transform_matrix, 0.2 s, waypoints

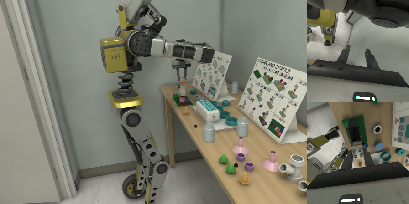R 344 39 163, 1 0 -100, 98 -21 1, 30. L 156 204 353, -49 38 -78, 9 92 39, 46. Base. Camera -241 -1232 552, 27 89 -36, 94 -32 -9
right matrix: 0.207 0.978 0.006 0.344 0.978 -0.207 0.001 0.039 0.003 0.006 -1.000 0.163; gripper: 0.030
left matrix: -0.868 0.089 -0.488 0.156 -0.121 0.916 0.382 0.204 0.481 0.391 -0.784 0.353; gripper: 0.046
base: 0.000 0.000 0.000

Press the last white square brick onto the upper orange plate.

right matrix: 0.208 0.978 0.003 0.343 0.978 -0.208 0.000 0.038 0.000 0.003 -1.000 0.154; gripper: 0.020
left matrix: -0.868 0.089 -0.489 0.156 -0.121 0.916 0.382 0.204 0.482 0.391 -0.784 0.352
